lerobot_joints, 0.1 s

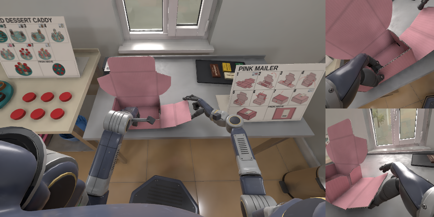R joints 49 17 -59 75 85 -48 -30, 515 -40 822, -1 80 -60, 93 24 29, 96, tips 15 -13 123, 24 105 124, 6 106 125, -10 41 66, -21 39 59. L joints -5 -11 -1 124 -11 -80 17, 380 196 834, -4 -1 -100, -98 -21 4, 0, tips 15 -41 123, 25 -52 125, 6 -52 124, -11 -43 56, -22 -42 51. Torso joints 580. Base. Head 10 57. Camera 101 12 1429, 54 10 -83, 18 -98 0
{"right_j1.pos": 49.2, "right_j2.pos": 17.3, "right_j3.pos": -58.7, "right_j4.pos": 75.5, "right_j5.pos": 85.5, "right_j6.pos": -48.4, "right_j7.pos": -29.8, "right_grip.pos": 100, "right_thumb_x.pos": 15.2, "right_thumb_y.pos": -12.6, "right_thumb_z.pos": 122.9, "right_index_x.pos": 23.7, "right_index_y.pos": 105.3, "right_index_z.pos": 124.3, "right_middle_x.pos": 6.4, "right_middle_y.pos": 106.0, "right_middle_z.pos": 125.4, "right_ring_x.pos": -10.0, "right_ring_y.pos": 40.6, "right_ring_z.pos": 66.2, "right_little_x.pos": -21.0, "right_little_y.pos": 39.0, "right_little_z.pos": 59.3, "left_j1.pos": -5.1, "left_j2.pos": -10.7, "left_j3.pos": -1.1, "left_j4.pos": 123.7, "left_j5.pos": -10.7, "left_j6.pos": -79.6, "left_j7.pos": 17.1, "left_grip.pos": 0, "left_thumb_x.pos": 15.1, "left_thumb_y.pos": -40.8, "left_thumb_z.pos": 123.5, "left_index_x.pos": 25.2, "left_index_y.pos": -52.2, "left_index_z.pos": 125.1, "left_middle_x.pos": 6.1, "left_middle_y.pos": -52.5, "left_middle_z.pos": 124.0, "left_ring_x.pos": -10.5, "left_ring_y.pos": -43.1, "left_ring_z.pos": 55.7, "left_little_x.pos": -22.1, "left_little_y.pos": -41.6, "left_little_z.pos": 50.9, "t1.pos": 580.3, "forward.pos": 0.0, "left.pos": 0.0, "turn_left.pos": 0.0, "pan.pos": 10.4, "tilt.pos": 56.5}

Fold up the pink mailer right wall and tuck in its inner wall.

{"right_j1.pos": 47.2, "right_j2.pos": 19.2, "right_j3.pos": -58.1, "right_j4.pos": 73.7, "right_j5.pos": 88.6, "right_j6.pos": -49.7, "right_j7.pos": -28.6, "right_grip.pos": 100, "right_thumb_x.pos": 17.7, "right_thumb_y.pos": -11.2, "right_thumb_z.pos": 123.4, "right_index_x.pos": 24.3, "right_index_y.pos": 106.1, "right_index_z.pos": 123.6, "right_middle_x.pos": 6.5, "right_middle_y.pos": 106.2, "right_middle_z.pos": 125.4, "right_ring_x.pos": -10.1, "right_ring_y.pos": 39.8, "right_ring_z.pos": 65.4, "right_little_x.pos": -21.4, "right_little_y.pos": 38.2, "right_little_z.pos": 58.7, "left_j1.pos": -5.9, "left_j2.pos": -16.6, "left_j3.pos": -2.0, "left_j4.pos": 122.7, "left_j5.pos": -13.0, "left_j6.pos": -70.7, "left_j7.pos": 20.1, "left_grip.pos": 0, "left_thumb_x.pos": 20.1, "left_thumb_y.pos": -75.2, "left_thumb_z.pos": 104.4, "left_index_x.pos": 19.2, "left_index_y.pos": -33.1, "left_index_z.pos": 115.1, "left_middle_x.pos": 4.5, "left_middle_y.pos": -35.0, "left_middle_z.pos": 112.9, "left_ring_x.pos": -10.8, "left_ring_y.pos": -43.5, "left_ring_z.pos": 55.4, "left_little_x.pos": -21.6, "left_little_y.pos": -41.5, "left_little_z.pos": 50.9, "t1.pos": 580.3, "forward.pos": 0.0, "left.pos": 0.1, "turn_left.pos": 0.0, "pan.pos": 10.4, "tilt.pos": 56.5}
